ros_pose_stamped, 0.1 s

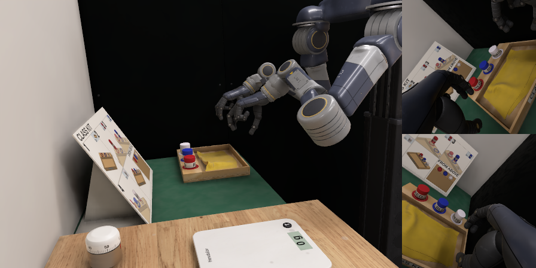R 393 -277 167, 27 -1 -96, 96 -5 27, 45, tips 15 17 124, 24 77 125, 6 77 125, -10 40 66, -21 39 60. L 394 -68 169, 26 -1 -96, -84 49 -23, 45, tips 15 -17 124, 24 -77 125, 6 -77 125, -10 -40 66, -21 -39 59. Base. Camera 681 945 422, -14 -96 -24, -99 16 -7
right_pose: {position: {x: 0.3927, y: -0.2766, z: 0.1672}, orientation: {x: 0.719, y: 0.682, z: 0.096, w: 0.095}}
right_gripper: {position: 0.0451}
right_thumb: {thumb_x: 0.0152, thumb_y: 0.0169, thumb_z: 0.1242}
right_index: {index_x: 0.0239, index_y: 0.0770, index_z: 0.1253}
right_middle: {middle_x: 0.0065, middle_y: 0.0770, middle_z: 0.1254}
right_ring: {ring_x: -0.0098, ring_y: 0.0400, ring_z: 0.0662}
right_little: {little_x: -0.0215, little_y: 0.0389, little_z: 0.0598}
left_pose: {position: {x: 0.3939, y: -0.0678, z: 0.1687}, orientation: {x: -0.501, y: 0.855, z: -0.071, w: 0.112}}
left_gripper: {position: 0.0452}
left_thumb: {thumb_x: 0.0149, thumb_y: -0.0167, thumb_z: 0.1244}
left_index: {index_x: 0.0237, index_y: -0.0767, index_z: 0.1253}
left_middle: {middle_x: 0.0064, middle_y: -0.0770, middle_z: 0.1252}
left_ring: {ring_x: -0.0102, ring_y: -0.0405, ring_z: 0.0661}
left_little: {little_x: -0.0210, little_y: -0.0395, little_z: 0.0594}
base: {forward: 0.0000, left: 0.0000, turn_left: 0.000}

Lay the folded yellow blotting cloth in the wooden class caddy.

right_pose: {position: {x: 0.3860, y: -0.2757, z: 0.1726}, orientation: {x: 0.719, y: 0.682, z: 0.095, w: 0.093}}
right_thumb: {thumb_x: 0.0153, thumb_y: 0.0168, thumb_z: 0.1242}
right_index: {index_x: 0.0238, index_y: 0.0771, index_z: 0.1252}
right_middle: {middle_x: 0.0064, middle_y: 0.0771, middle_z: 0.1253}
right_ring: {ring_x: -0.0098, ring_y: 0.0400, ring_z: 0.0663}
right_little: {little_x: -0.0211, little_y: 0.0387, little_z: 0.0590}
left_pose: {position: {x: 0.3864, y: -0.0638, z: 0.1742}, orientation: {x: -0.501, y: 0.855, z: -0.068, w: 0.111}}
left_thumb: {thumb_x: 0.0151, thumb_y: -0.0164, thumb_z: 0.1244}
left_index: {index_x: 0.0236, index_y: -0.0765, index_z: 0.1252}
left_middle: {middle_x: 0.0064, middle_y: -0.0771, middle_z: 0.1252}
left_little: {little_x: -0.0207, little_y: -0.0395, little_z: 0.0595}
